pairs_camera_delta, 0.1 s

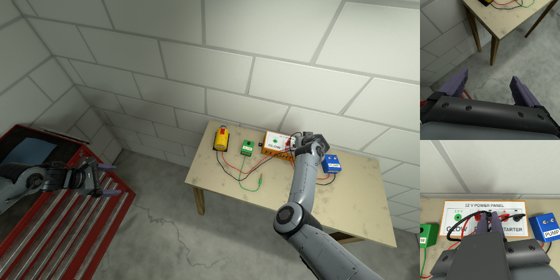R 452 1 930, 17 -9 98, 98 6 -17, 11. L -375 157 726, 48 22 85, 40 80 -44, 94. Base. Camera 920, 0 -56 -83

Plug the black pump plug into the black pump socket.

R: position x=+1 y=+6 z=+15 rotation rx=+1.2 ry=-0.6 rz=+8.5 grip=-11 | L: position x=+0 y=+0 z=+0 | base forward=+0 left=+0 turn_left=+0.0
